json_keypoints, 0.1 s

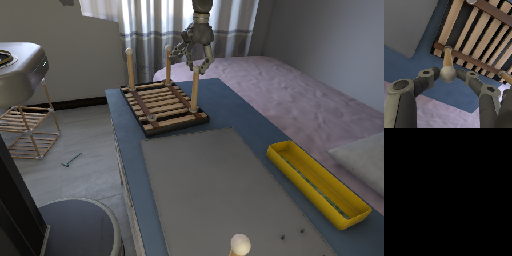R 682 205 1024, 0 0 -100, -56 83 0, 29, tips 0 -27 176, 30 124 157, 0 25 179, -30 124 157. Base. Camera 406 -676 1366, 25 78 -57, 96 -25 7
{"arm": {"points": [682.4, 204.8, 1143.9, 695.6, 184.9, 1023.8, 668.5, 225.4, 1024.0], "thumb": [0.0, -27.2, 176.2], "index": [30.3, 124.2, 157.0], "middle": [0.0, 24.8, 178.7], "ring": [-30.3, 124.3, 157.1]}, "base": [0.0, 0.0, 0.000]}

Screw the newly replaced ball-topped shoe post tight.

{"arm": {"points": [683.0, 206.8, 1144.7, 684.4, 190.5, 1024.8, 680.4, 222.0, 1024.7], "thumb": [0.0, -16.2, 172.2], "index": [30.3, 117.2, 163.0], "middle": [0.0, 4.8, 171.7], "ring": [-30.3, 117.6, 162.8]}, "base": [0.1, 0.0, 0.000]}
